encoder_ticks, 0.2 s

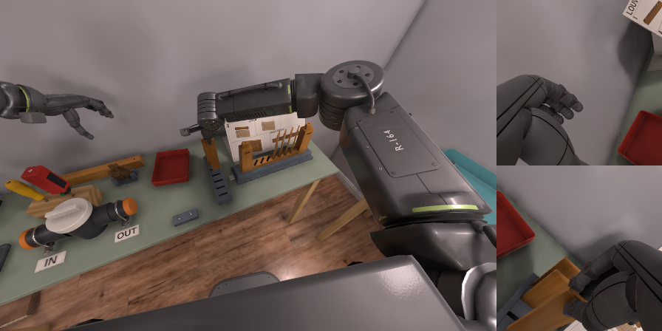R joints 99 11 -109 85 66 -58 72, 583 52 1014, -3 -1 -100, 97 25 -3, 0, tips 13 33 103, 20 45 105, 5 45 105, -8 34 51, -17 34 46. L joints 62 68 -42 101 82 -66 2, 563 329 1141, 16 -8 -98, -89 42 -18, 66, tips 12 0 104, 18 -78 106, 3 -79 105, -11 -79 102, -23 -80 90. Torso joints 769. Base. Head -10 52. Camera 129 -10 1432, 60 -11 -79, -18 -98 0
3179,2174,807,3017,2798,1392,2862,0,13,33,103,20,45,105,5,45,105,-8,34,51,-17,34,46,2758,2822,1571,3193,2983,1295,2070,66,12,0,104,18,-78,106,3,-79,105,-11,-79,102,-23,-80,90,769,0,0,2048,1933,2639

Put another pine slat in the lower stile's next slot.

3221,2310,807,3222,2771,1404,2849,0,20,72,75,14,23,93,4,24,91,-8,34,50,-17,34,45,2759,2822,1571,3194,2982,1294,2070,66,12,1,105,18,-78,106,4,-79,105,-10,-79,102,-24,-80,90,769,0,0,2048,1933,2639
